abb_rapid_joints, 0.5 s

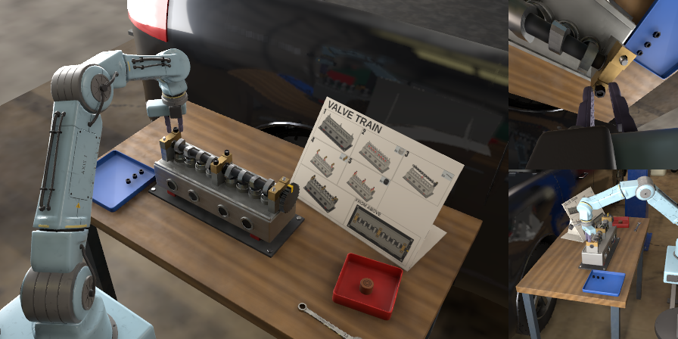R joints -32 42 -23 75 -5 77 124, 630 195 189, 1 0 -100, -67 75 -1, 21. Torso joints 494. Base. Camera -224 -666 1030, 63 44 -64, 57 -82 0
MoveAbsJ [-32.1,42.4,-23.4,75.4,-4.9,76.8,123.9], vmax, fine, tool0;
g_MoveTo 21.1;
Set_torso [493.9];
Set_base [0.0,0.0,0.0];

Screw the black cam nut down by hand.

MoveAbsJ [-23.7,41.9,-7.2,73.0,-16.8,77.0,69.5], vmax, fine, tool0;
Set_base [0.0,-0.1,0.0];
